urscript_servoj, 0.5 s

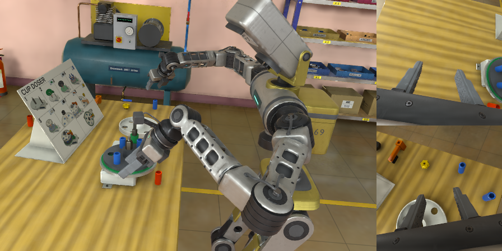R joints 83 78 -86 101 -131 81 82, 478 -525 180, 36 -53 -77, -82 -57 0, 51. L joints 68 69 -57 127 -121 78 51, 479 260 241, 67 -6 -74, -9 -100 0, 60. Torso joints 424. Base. Camera 363 1054 761, -4 -90 -44, -100 0 9
servoj([1.4528, 1.3635, -1.4923, 1.7638, -2.2881, 1.4177, 1.4312]) # right
rq_move(137) # right
servoj([1.1910, 1.1964, -0.9926, 2.2182, -2.1135, 1.3569, 0.8864]) # left
rq_move(115) # left
set_torso([0.424])
set_base([0.000, 0.000, 0.0000])

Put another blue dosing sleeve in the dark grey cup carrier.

servoj([1.3578, 1.3306, -1.5464, 1.3835, -2.2897, 1.1986, 1.4130]) # right
servoj([1.1922, 1.1957, -0.9922, 2.2178, -2.1124, 1.3586, 0.8860]) # left
set_base([0.000, 0.000, -0.0003])
